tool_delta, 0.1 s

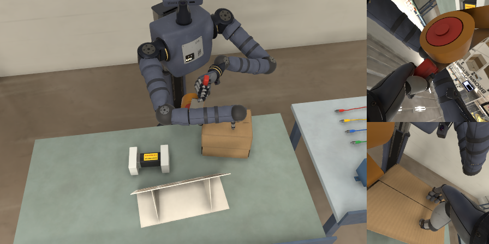R 190 1291 1010, 1 100 1, 16 -1 99, 59, tips 13 10 124, 20 83 125, 4 85 125, -13 86 122, -27 84 111. L 51 1078 967, 11 7 -99, 99 3 12, 0, tips 40 -73 99, 19 -35 76, 5 -33 74, -9 -29 70, -19 -31 77. Base. Camera 2273, -3 79 62, 100 4 0

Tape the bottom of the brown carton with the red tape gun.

R500499509499501500501t502500501i500501500m500500500r500500500l500504499 L502537510501504487500t497485487i500501497m500500497r500500498l501500496 B500500500
